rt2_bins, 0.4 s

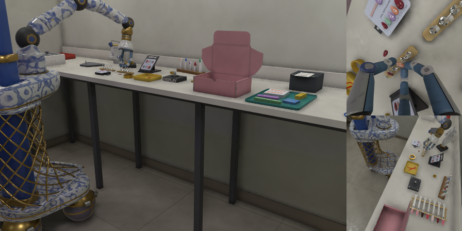R 473 -330 842, -26 5 -96, 94 -21 -27, 14, tips 0 -28 147, 8 4 147, -7 5 147. Base. Camera -1387 -1100 1153, 92 23 -30, 24 -97 -1

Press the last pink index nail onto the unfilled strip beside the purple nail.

0 128 128 133 128 128 128 234 128 128 128 128 128 128 128 128 128 128 128 128
